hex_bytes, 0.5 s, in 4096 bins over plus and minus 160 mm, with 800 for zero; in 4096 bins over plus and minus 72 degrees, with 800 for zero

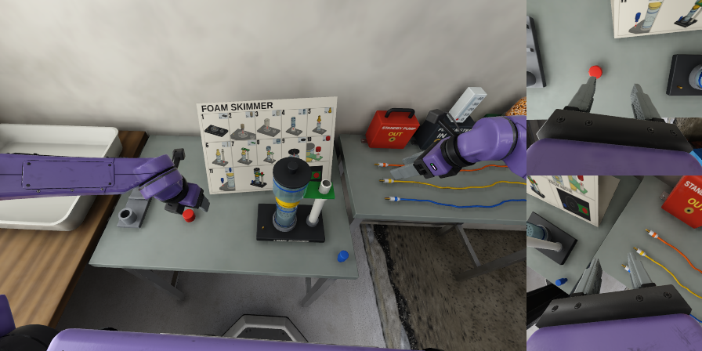R 370 485 384, -29 88 37, 76 -2 65, 48. L -193 566 321, 6 96 26, 98 -1 -20, 63. Base. Head 3 53. Camera 689, 0 80 60, 100 0 0

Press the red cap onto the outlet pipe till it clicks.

8008008008008008007D977E665A568027FE7F754B800800800800800
